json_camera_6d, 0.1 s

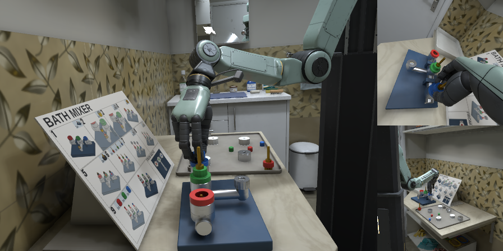R 26 65 658, 8 97 23, -43 25 -87, 23, tips 19 35 149, 31 76 150, 8 77 150, -13 52 68. Base. Camera 337, -7 -97 -23
{"arm": {"position": [0.026, 0.065, 0.658], "rotation": [0.900, 0.031, -0.435, -0.429, 0.245, -0.870], "gripper": 0.023, "thumb": [0.019, 0.035, 0.149], "index": [0.031, 0.076, 0.150], "middle": [0.008, 0.077, 0.150], "ring": [-0.013, 0.052, 0.068]}, "base": [0.000, 0.000, 0.000]}

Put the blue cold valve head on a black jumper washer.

{"arm": {"position": [0.026, 0.064, 0.658], "rotation": [0.742, 0.104, -0.663, -0.667, 0.215, -0.713], "gripper": 0.008, "thumb": [0.021, 0.048, 0.145], "index": [0.030, 0.070, 0.148], "middle": [0.008, 0.070, 0.147], "ring": [-0.013, 0.052, 0.068]}, "base": [0.000, 0.000, 0.000]}
